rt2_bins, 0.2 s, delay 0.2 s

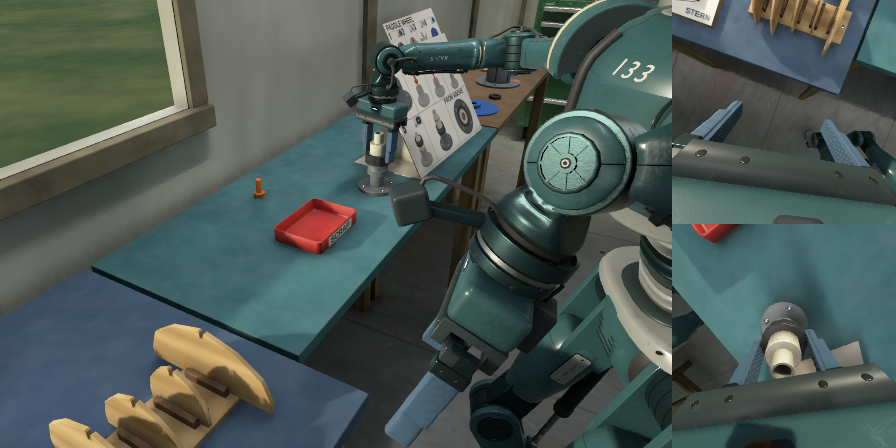R 416 -428 88, 3 5 -100, 79 -62 0, 58. L 334 353 221, 41 2 -91, -24 -96 -13, 110. Base. Camera 363 655 538, 12 -85 -51, -99 -14 -1

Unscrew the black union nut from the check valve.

0 128 128 129 128 128 128 145 128 128 128 128 128 128 0 128 128 128
